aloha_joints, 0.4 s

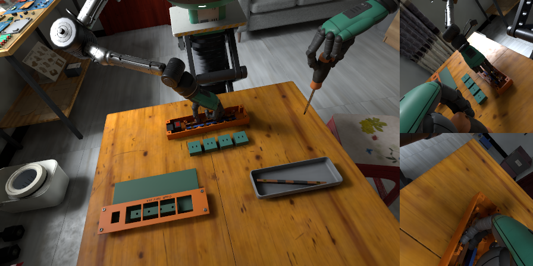R joints 48 51 -75 117 65 -54 -34, 346 -73 707, 7 -13 -99, -4 99 -13, 47, tips 15 16 124, 24 78 125, 7 77 125, -10 40 66, -21 39 59. L joints 120 71 -116 106 132 -65 -75, 440 224 929, 4 -4 -100, 12 99 -3, 24, tips 14 -27 124, 23 -65 125, 6 -67 126, -10 -43 56, -21 -38 54. Torso joints 218. Base. Camera 856 -111 1237, -64 1 -77, 13 99 -10
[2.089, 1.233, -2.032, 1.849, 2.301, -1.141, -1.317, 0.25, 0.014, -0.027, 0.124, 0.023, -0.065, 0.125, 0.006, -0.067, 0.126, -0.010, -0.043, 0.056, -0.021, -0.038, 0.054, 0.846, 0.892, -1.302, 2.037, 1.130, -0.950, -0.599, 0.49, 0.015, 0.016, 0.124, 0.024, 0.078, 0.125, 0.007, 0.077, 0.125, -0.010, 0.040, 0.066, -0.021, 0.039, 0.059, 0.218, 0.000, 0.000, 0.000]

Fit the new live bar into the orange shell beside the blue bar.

[2.089, 1.232, -2.032, 1.848, 2.302, -1.142, -1.317, 0.10, 0.017, -0.054, 0.115, 0.022, -0.054, 0.121, 0.006, -0.052, 0.120, -0.011, -0.043, 0.055, -0.020, -0.038, 0.054, 0.821, 0.931, -1.285, 2.031, 1.216, -0.873, -0.695, 0.48, 0.016, 0.016, 0.124, 0.023, 0.078, 0.126, 0.007, 0.077, 0.125, -0.011, 0.040, 0.066, -0.022, 0.040, 0.059, 0.218, 0.000, 0.000, 0.000]
